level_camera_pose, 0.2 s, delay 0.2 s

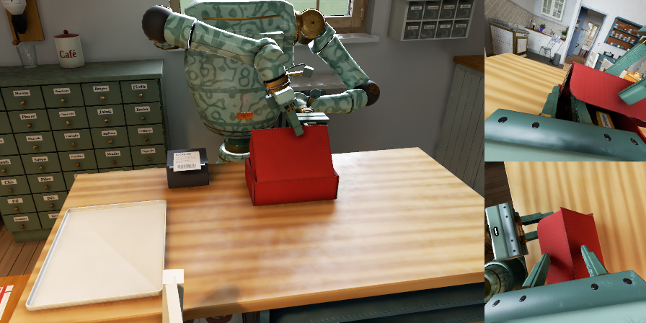R 140 414 1018, 39 92 -2, 13 -7 -99, 60. L 216 464 1046, 19 13 -97, -98 -8 -20, 24. Base. Camera 593, -1 45 89, 100 2 0
R535604505539592498513493401060 L554616512519513403402492480024 B500500500

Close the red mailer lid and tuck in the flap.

R535604504539592498513492401059 L561618514483529406402500518000
